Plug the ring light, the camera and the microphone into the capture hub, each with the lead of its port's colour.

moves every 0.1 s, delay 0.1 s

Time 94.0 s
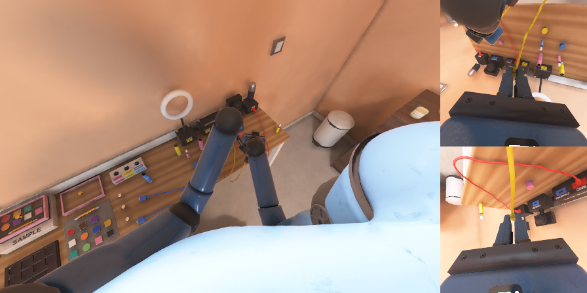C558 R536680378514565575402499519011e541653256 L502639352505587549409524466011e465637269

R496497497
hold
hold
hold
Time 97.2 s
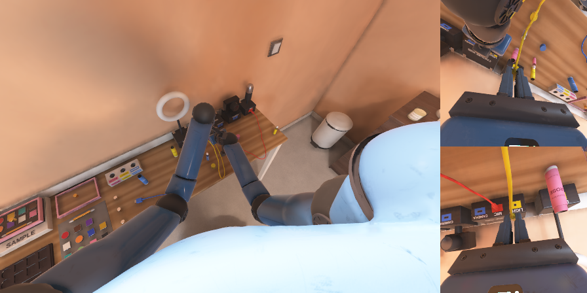C558 R478693392458564564416500446011e533650280 L472659363486595529440516422011e456636276

hold
R500499499
hold
hold
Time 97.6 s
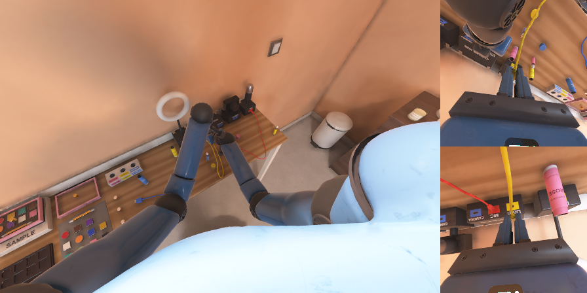C558 R476694393458564565416500446011e532650282 L470660363485595529442516420011e455636276

hold
hold
hold
hold
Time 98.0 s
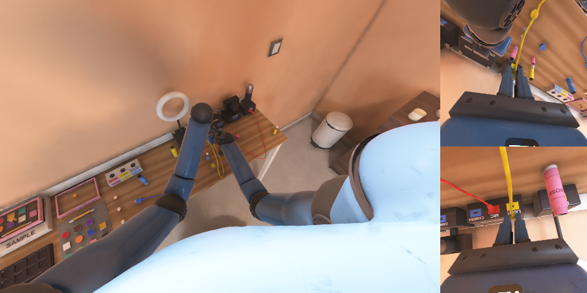C558 R476694393458564564416500446011e532650282 L470660363485595529442516420011e456636276

hold
R499506502
R497513505
R497516506
R497517505
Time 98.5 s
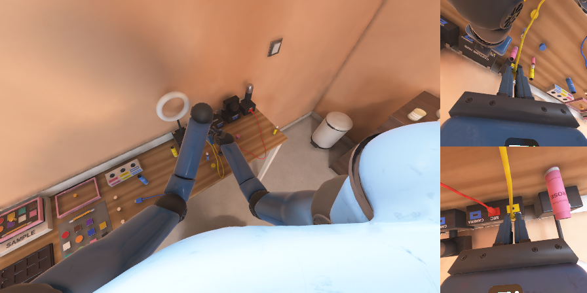C558 R475697394458564565416500446011e531649283 L470660363485595529442516420011e455636276

R498514504
R499510502
R499506502
R497502504
